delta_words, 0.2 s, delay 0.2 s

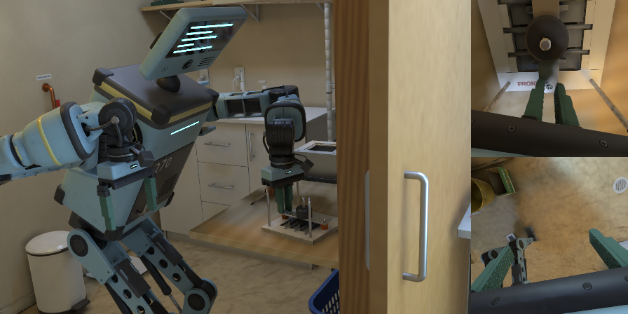R -245 370 991, 0 100 0, -56 0 -83, 110. L 99 497 1299, 0 100 1, -85 1 -53, 15. Base. Camera 542, -2 26 97, 100 7 0

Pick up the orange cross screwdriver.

L left 2 up 40 away 15 ccw 1 close 2 B500500500
